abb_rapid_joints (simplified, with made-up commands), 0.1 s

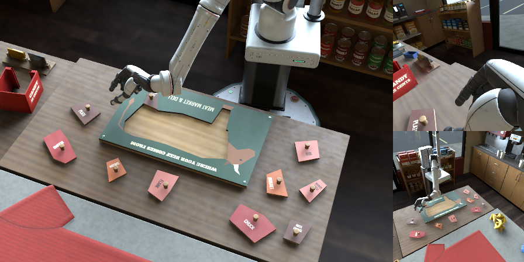R joints 36 46 92 127 -71 31, 470 -582 78, 23 -69 -69, -95 -33 1, 27, tips 21 33 177, 21 101 178, 9 61 101, -14 58 91, -30 56 82. Torso joints 517. Base. Camera 1728 -87 1487, -62 -9 -78, -15 99 1
MoveAbsJ [36.4,46.3,92.0,127.1,-70.9,30.5], v10, fine, tool0;
g_MoveTo 27.2;
Set_thumb [21.4,32.6,176.8];
Set_index [21.3,100.8,178.4];
Set_middle [8.6,61.3,101.2];
Set_ring [-13.8,57.8,90.9];
Set_little [-30.4,56.3,82.1];
Set_torso [516.8];
Set_base [0.0,0.0,0.0];

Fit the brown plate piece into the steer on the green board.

MoveAbsJ [37.2,53.9,78.2,134.4,-77.6,28.2], v600, fine, tool0;
g_MoveTo 27.3;
Set_thumb [20.8,32.5,176.3];
Set_index [21.4,99.9,178.3];
Set_middle [8.7,61.3,104.1];
Set_ring [-13.8,57.9,92.8];
Set_little [-30.2,56.4,83.5];
